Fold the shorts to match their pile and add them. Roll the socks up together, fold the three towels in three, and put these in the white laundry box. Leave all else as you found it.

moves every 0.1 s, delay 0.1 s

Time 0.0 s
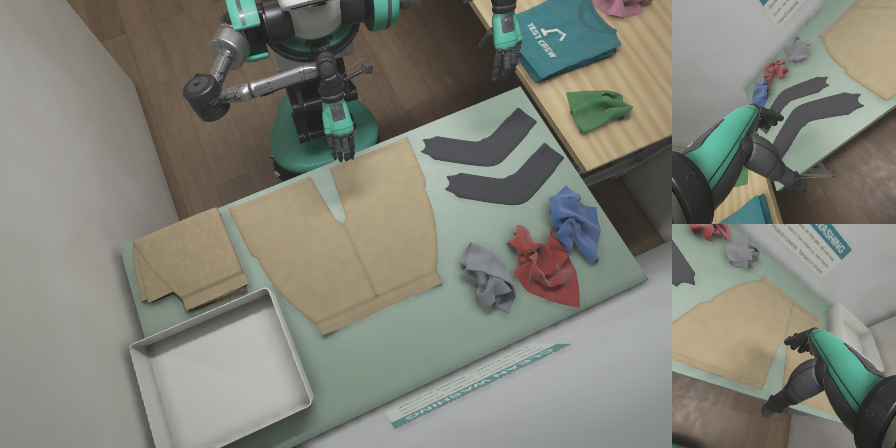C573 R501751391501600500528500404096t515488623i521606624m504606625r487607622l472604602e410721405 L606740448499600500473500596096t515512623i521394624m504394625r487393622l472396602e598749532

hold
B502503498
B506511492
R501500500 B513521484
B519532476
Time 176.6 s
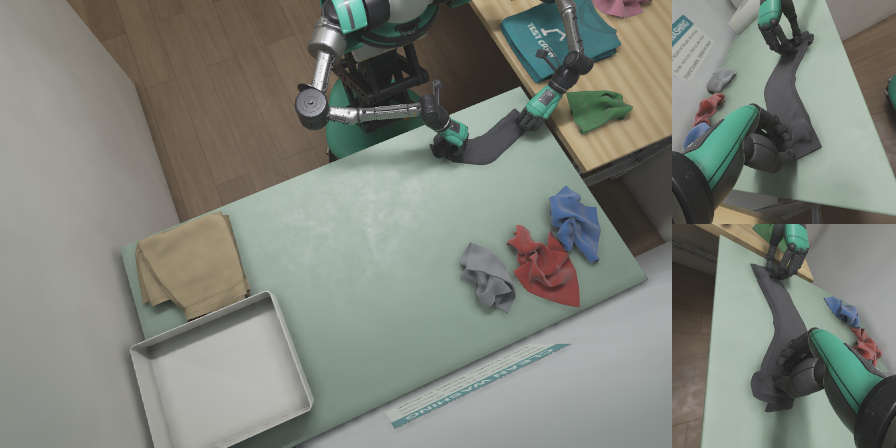C573 R586791409501600500599499484013t515533624i521561625m504561625r487561622l472563609e477746412 L650792430498600498569503572014t515468624i521438626m504438625r488438622l472436609e668750530

R478500504 Li499499500
R477500504
R477500504
R477501504 Lm500499500
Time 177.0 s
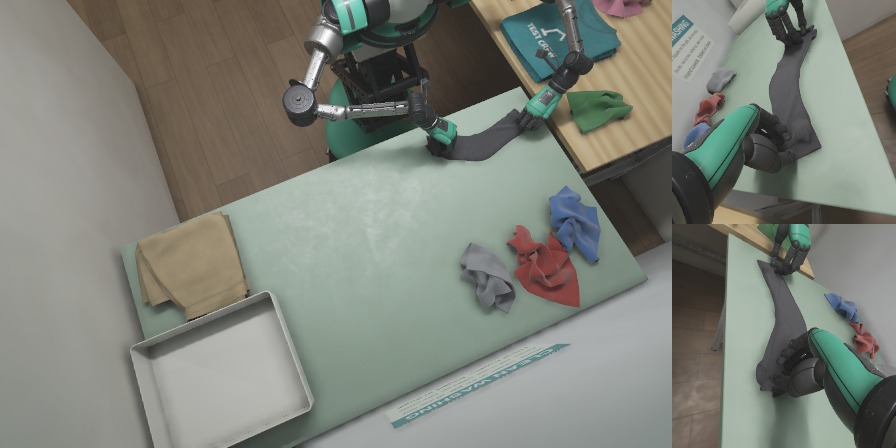C573 R577790410501600500599499484012t515534624i521561625m504561625r487561622l472563609e468746415 L650792430498600498569503572014t515468624i521438625m504438626r488438622l472436609e668750530

R478500504
R480500504i500499500
R482500503 Li501500500
R485500502
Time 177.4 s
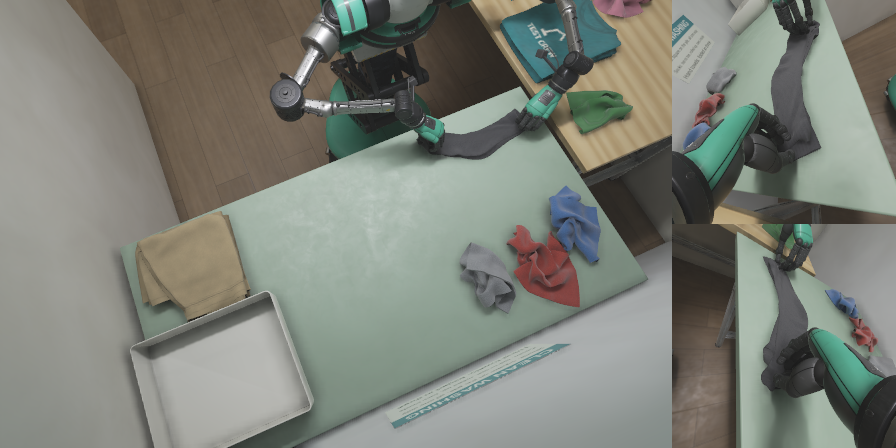C573 R569791411501600500599499484013t515533624i521562626m504561625r487561622l472563609e459745420 L650792430498600498569503572015t515468624i520438625m504438625r488438622l472436609e668750530

R489500502 Lm501500500
R492497502
R494492501 Lm500501500
R496485500
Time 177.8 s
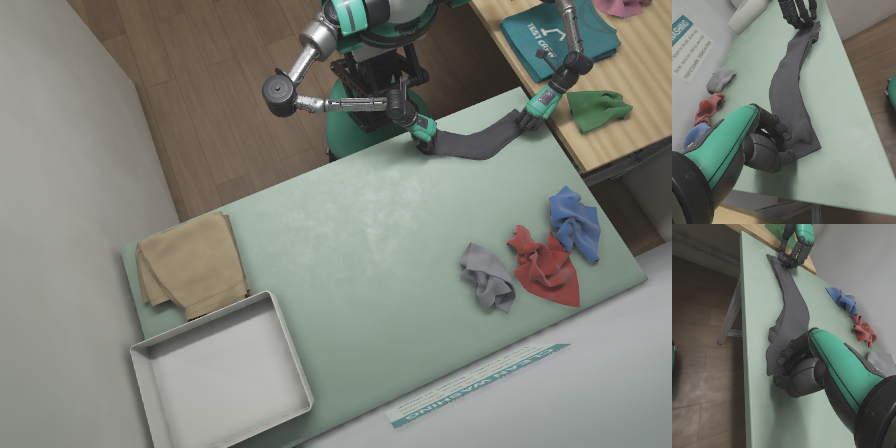C573 R563791412500600500599500484013t515533624i521561625m504561625r487561622l472563609e454745422 L650792430498600498569503572014t515468624i521438625m505438625r488438622l472436609e668750530

R498480500 Li500501500
R499482500
Lm500500501
hold
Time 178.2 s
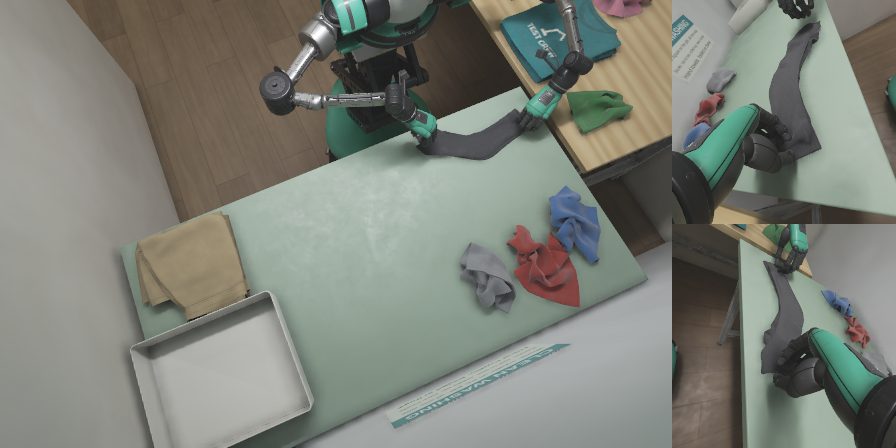C573 R562784412500600500599500484013t515533624i521561625m504561625r487561622l472563609e453743423 L650792430498600498569503572014t515468624i521439625m504439625r488438622l472436609e668750529

hold
R500499500
Rt500499500i500501500m500501500r500501500l500501500 Li499499500
R494495497500502500500t500494500i500506500m500506500r500506500l500507500 L501498501500502500500m499500500
R483489491500505500500t500488500i500512500m500512500r501510500l500511500 L501494501500504500500
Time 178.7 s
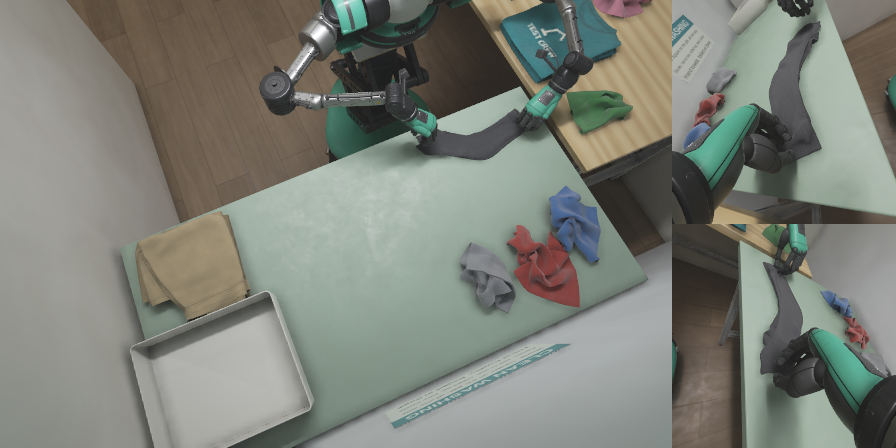C573 R562783412500600500599500484013t515533624i521561625m504561625r487561622l472563609e453742423 L650792430498600498569503572013t515468624i521439625m504439626r488438622l472436609e668750529

R476485487500507500500t500484500i500516500m500514500r500516500l500514501 L500492500500505500500i500500501
R474485486500508500500t500482500i500517500m500515500r501512500l500516500 L499492500501506499500t500501500i501500500m500499500
R476488487500507500500i500512500m500513500r500512500l501510500 L500494499501505500500t500506500i501494500m501494500r500494500l500494500
R476491487500505500500m500508500r500508500l501506499 L500496499t500512500i500489500m501488500r500491500l500490500
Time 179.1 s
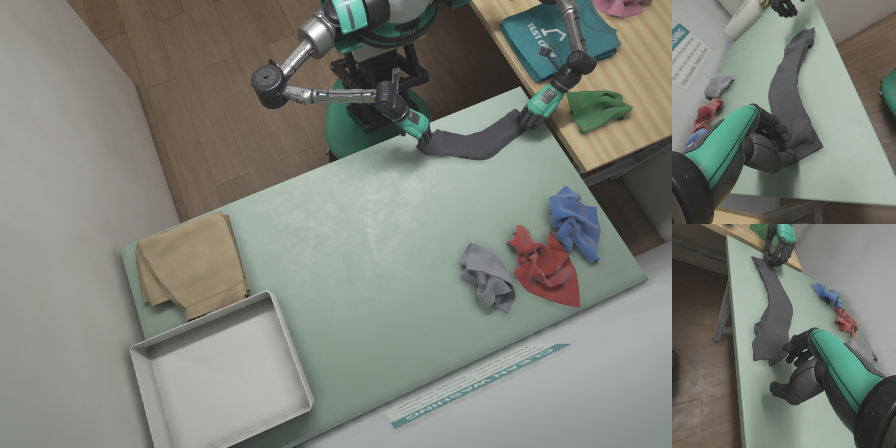C573 R555779409500600500597499477040t515519624i521575626m504574625r487575622l472577610e446740428 L650790430498600498573503568014t515468624i520438626m503439626r488438622l472436609e668750528

R476493487l500503500 Lt500516500i500484500m500484500r500488500l500485500
R476494486501502501500 L498499499t500516500i500485500m500485500r500486500l500485500
R476494486 L497499498t500510500r500488500
R476495486500502500500 L497500498
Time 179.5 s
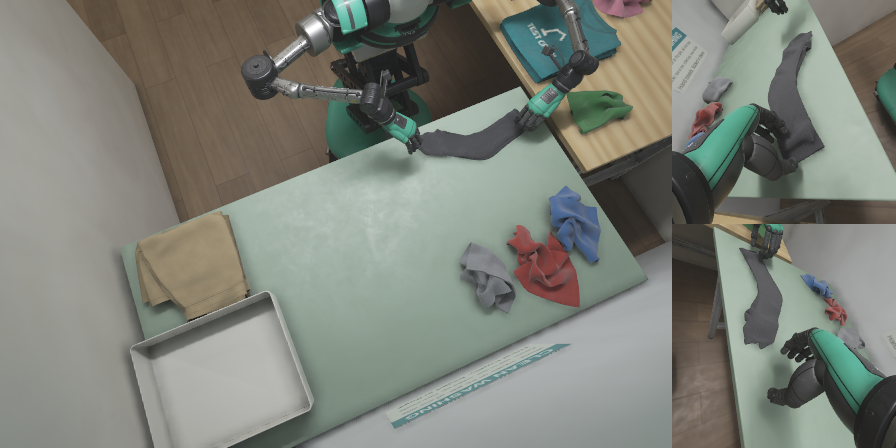C573 R543775402500600500596500471060t515509624i521584626m504584625r488585622l473587609e440738434 L649788430498600499575503566046t515484625i521422626m504422626r488424622l472420610e668750526

R476495486 L497500498
R476495486500502500500 L497499498
R477495487 L496499498
R478496487500502500500 L496499498
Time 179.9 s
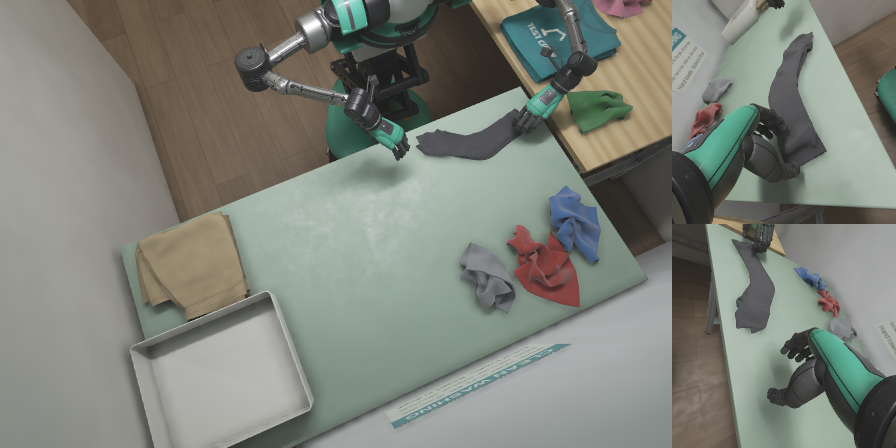C573 R534773396501600500595500469060t515509624i521584626m504584625r488585622l473587609e435737440 L648788429498600499575503566055t515488624i521418626m504418626r488417622l472416609e668750525

R481497489500502500500 L496500497
R483497490 L497500497
R485497491500502501500 L497500498
R487498492 L498499499
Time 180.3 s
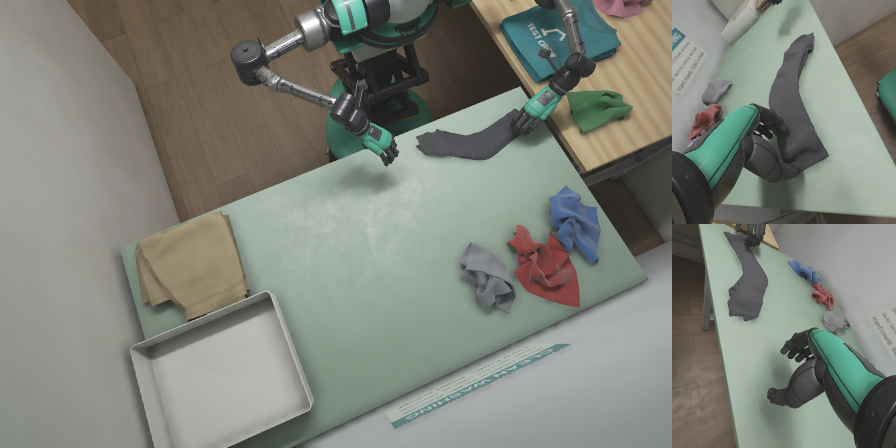C573 R526771392501600500594499466060t515509624i521584626m504584625r488585622l473587609e433736444 L647788428498600499575502566055t515489624i521418626m504418626r488417622l472416609e668751524

R490499494500502500500 L498499499
R493499496500502500500
L499500500
L500502500
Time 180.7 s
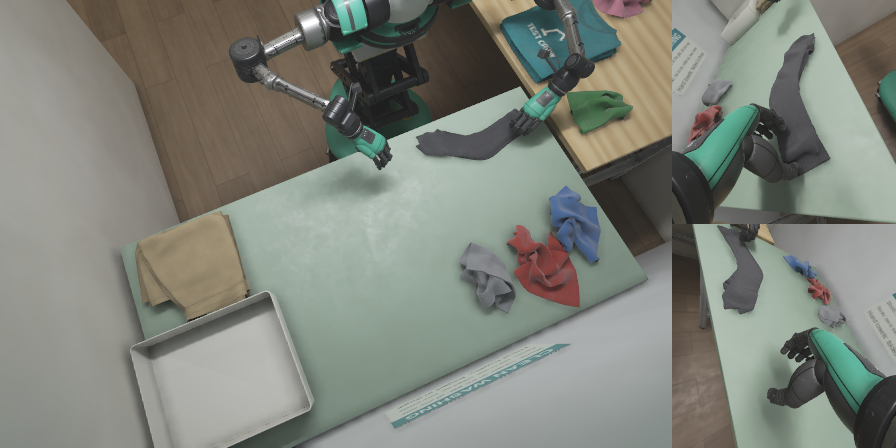C573 R521771389500600500593500464060t515509624i521584626m504584625r488585622l473587609e431736446 L646788427498600499575502566055t515489624i521418626m504418626r488417622l472416609e668751524

L500504500
L500506500
L500508500
L500509500
